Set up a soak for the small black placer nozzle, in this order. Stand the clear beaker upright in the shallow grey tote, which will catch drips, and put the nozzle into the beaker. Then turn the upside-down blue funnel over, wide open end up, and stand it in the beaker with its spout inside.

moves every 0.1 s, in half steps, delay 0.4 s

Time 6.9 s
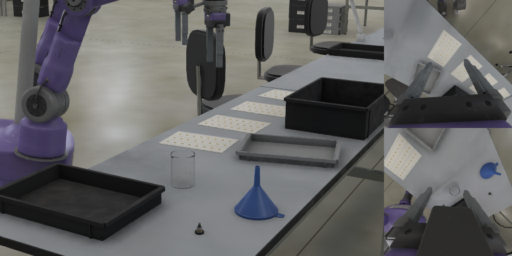C516 R517582705500600500526500403080e420539732 L492580792500600500474500597080e395538818

hold
R491518495499506494500
R475546487499516486500
R460566480498524480500
R454576478499528479500
R455580476498530477500
R453582475498530477500
R453582475498530477500
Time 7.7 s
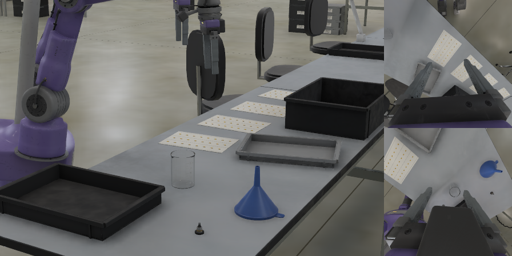C516 R513589703507600499518498402080e413536734 L492580792500600500474500597080e395538818

R453580475498530477500
R453580475498532477500
R452580474498530477500
R453576475496528479500
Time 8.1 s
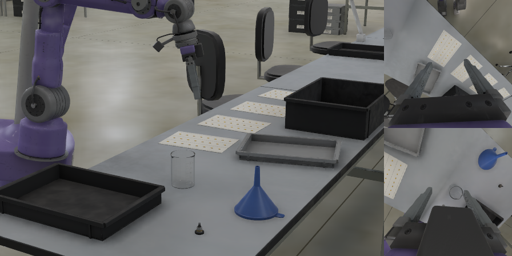C516 R503606698523597495496496400080e395533740 L492580792500600500474500597080e395538818

R456568477498526480500
R464558481498522483500
R473546486497518487500
R485528490498512493500
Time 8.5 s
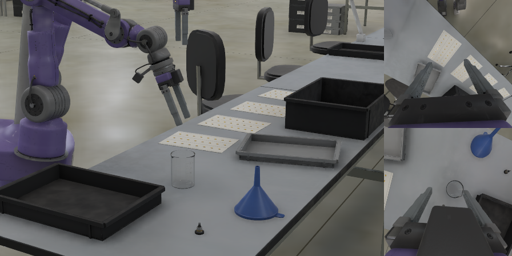C516 R493623693537592487473497404080e384533746 L492580792500600500474500597080e395538818

R494510495
R498502499
hold
hold
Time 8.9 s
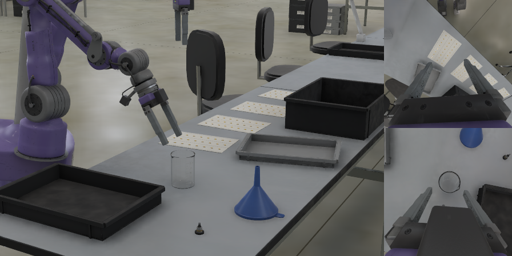C516 R486635689545587479458500409080e381533748 L492580792500600500474500597080e395538818

R508516496
R522540489501500498500
R530554486
R529552487
R524546489
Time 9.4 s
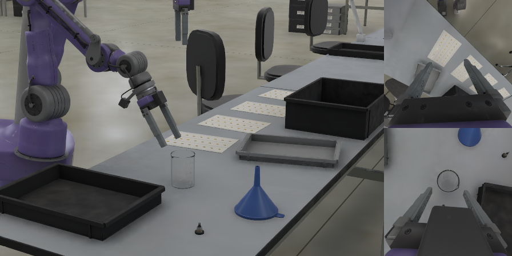C516 R486636689545587478457500410080e381533748 L492580792500600500474500597080e395538818

R522544489
R520538491
R516530493
R509520495
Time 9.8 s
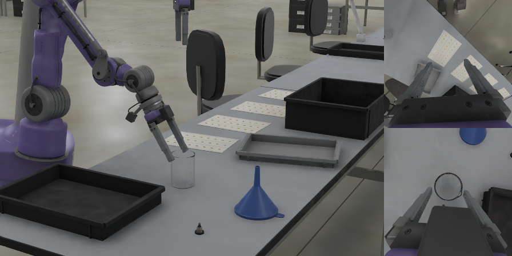C516 R492646686546586479457500410080e394532742 L492580792500600500474500597080e395538818

hold
hold
hold
hold
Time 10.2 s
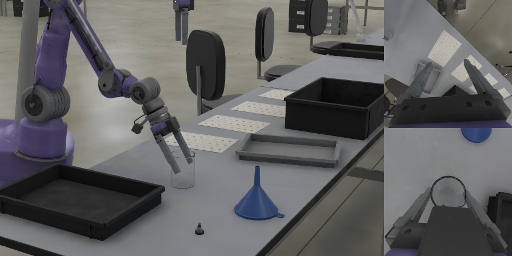C516 R496654684546586479457500410080e405534736 L492580792500600500474500597080e395538818

R502500501502500501460
R500500500502500501460
R500500500500500500460
R500500500500500500460
R503492503500498500490
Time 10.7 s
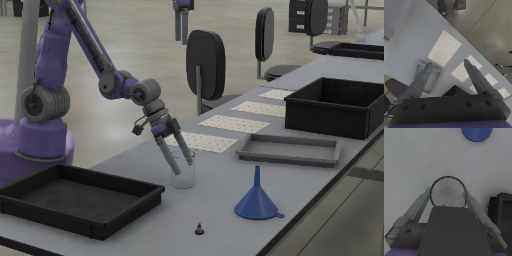C516 R496654684546586479457500410080e406534735 L492580792500600500474500597080e395538818

R510466510500494500490
R521444522500488500490
R543450545498484499500
R566470564498482499500
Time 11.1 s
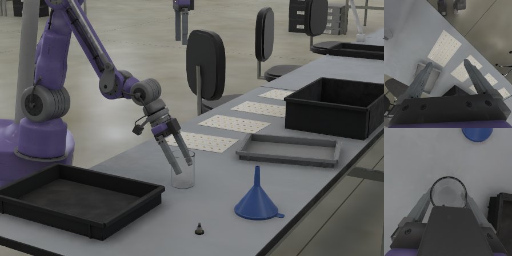C516 R496654684545587479457501410070e406534735 L492580792500600500474500597080e395538818

R577484573500484500500
R577488576501484498500
R576490578501484498500
R576490578501484498500
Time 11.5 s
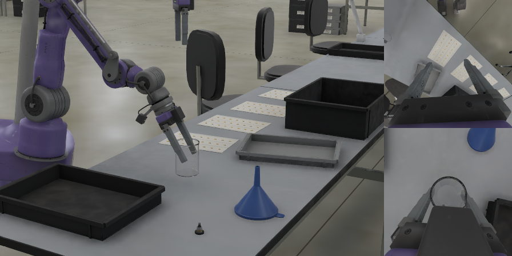C516 R501646689547587483464500407070e400533738 L492580792500600500474500597080e395538818

R576492575501484498500
R576494575500484500500
R576494578500484500500
R576494578501484498500
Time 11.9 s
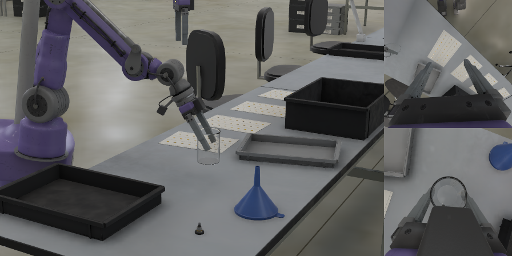C516 R517643705548587488476500403070e405534737 L492580792500600500474500597080e395538818

R575496576501482498500
R576498575501482498500
R576498575500484500500
R571500574500486500500
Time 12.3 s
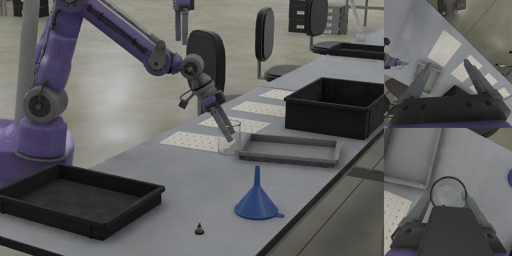C516 R533641722549587494487500401070e415537737 L492580792500600500474500597080e395538818

R564500567501486498500
R555500556501488498500
R544498544500490500500
R532498534500492500500
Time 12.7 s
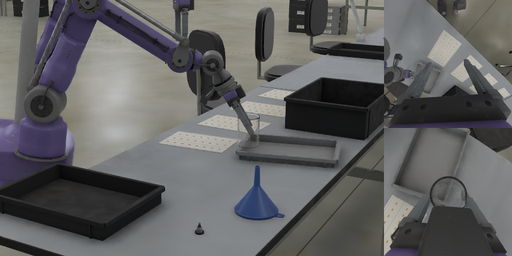C516 R550641738550587500499500400070e426542739 L492580792500600500474500597080e395538818

R516500518
R505500504
hold
hold
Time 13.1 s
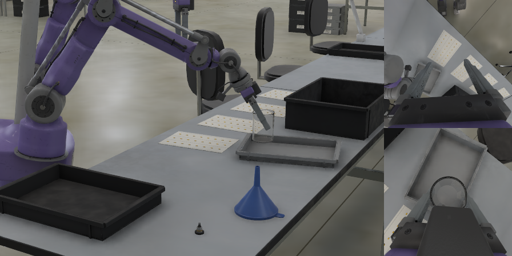C516 R562641750550587505508500400070e436547741 L492580792500600500474500597080e395538818

R500520500
R500540500
R500544497500502497500
R500536497
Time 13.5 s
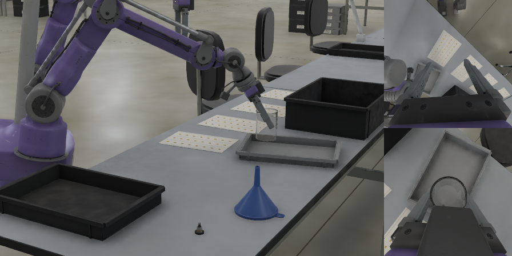C516 R564641753550587506510501401070e437549742 L492580792500600500474500597080e395538818

R500526500
R499518502
R500516500
R500514500
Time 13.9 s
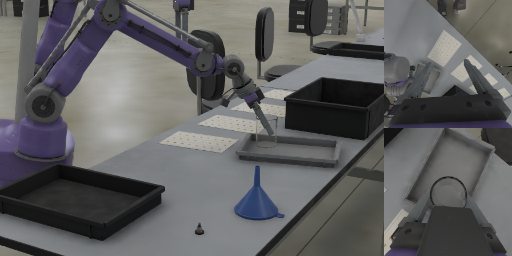C516 R564647752550586505510501400070e439550742 L492580792500600500474500597080e395538818

R500508500
hold
hold
R500500500500500500510
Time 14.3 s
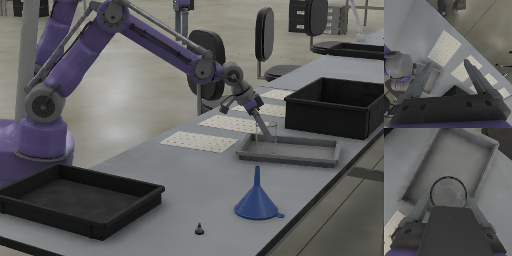C516 R564652752551586505509500400070e441552742 L492580792500600500474500597080e395538818

hold
hold
hold
R491484498
R474456497
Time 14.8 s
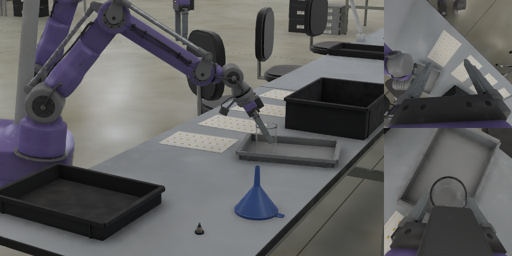C516 R564653752551586505509500400070e442552742 L492580792500600500474500597080e395538818

R458434491
R451428481500502500500
R453446456500506503495
R455476422501514506500
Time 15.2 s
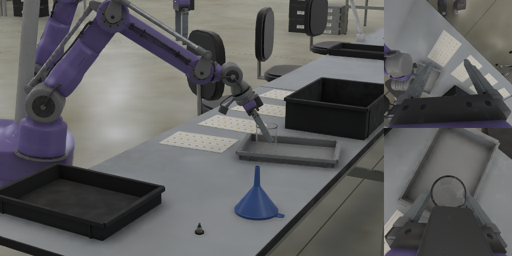C516 R563651752551586505509500400080e441551742 L492580792500600500474500597080e395538818

R459498399502520507491
R459508392504520508500
R461510390502520507495
R461510390502520507500
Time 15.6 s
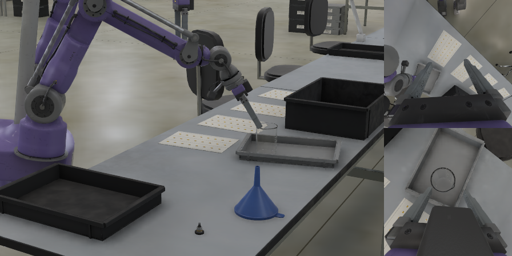C516 R553638745550587504506501400080e429543740 L492580792500600500474500597080e395538818

R459508392502520507496
R459508392502520507500
R461510390502522507496
R461510390501522508500
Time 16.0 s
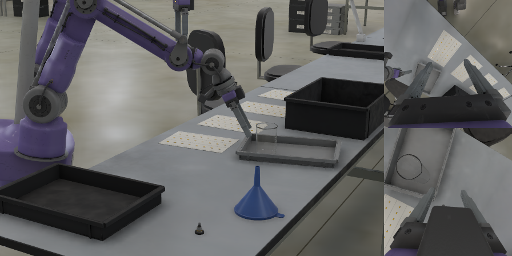C516 R544640722546589498491503400066e424540736 L492580792500600500474500597080e395538818

R461508390501520508495
R459508392502520507500
R459510392502520507496
R459510392502520507500
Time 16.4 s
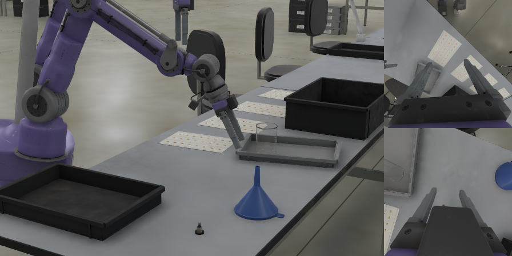C516 R535642699540591494475504403058e422540732 L492580792500600500474500597080e395538818

R459508392502520507496
R459508392502520507500
R459508392501520508495
R459510392501520508500
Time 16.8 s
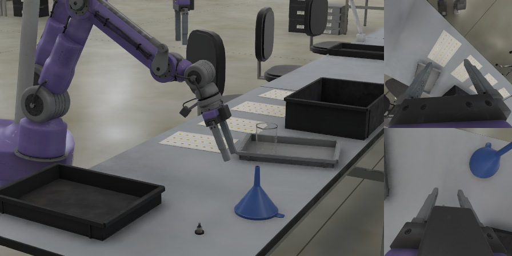C516 R527643676534593490461504408049e424541727 L492580792500600500474500597080e395538818

R461510393502522507496
R461508393502522507500
R459508392502520507496
R460508395502520507500
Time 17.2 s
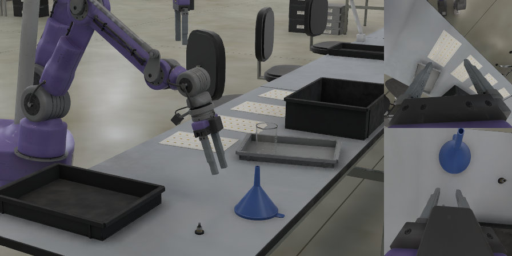C516 R518645652528595487448503415040e427544719 L492580792500600500474500597080e395538818

R462508402502518507497
R467508414501516506500
R474506430501514506500
R481504448500510503500
